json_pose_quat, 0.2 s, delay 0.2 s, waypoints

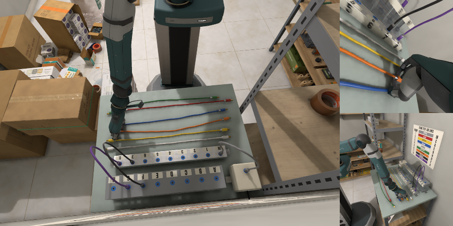R 579 -278 -2, -1 -14 -99, 95 -32 4, 9, tips 18 30 106, 18 64 108, 7 43 74. Base. Camera 884 -10 827, -44 -3 -90, -1 100 -3
{"arm": {"position": [0.579, -0.278, -0.002], "rotation": [0.056, 0.812, 0.579, -0.047], "gripper": 0.009, "thumb": [0.018, 0.030, 0.106], "index": [0.018, 0.064, 0.108], "middle": [0.007, 0.043, 0.074]}, "base": [0.000, 0.000, 0.000]}

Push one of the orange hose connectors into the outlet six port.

{"arm": {"position": [0.579, -0.278, -0.005], "rotation": [0.057, 0.811, 0.581, -0.043], "gripper": 0.002, "thumb": [0.017, 0.031, 0.107], "index": [0.018, 0.056, 0.108]}}
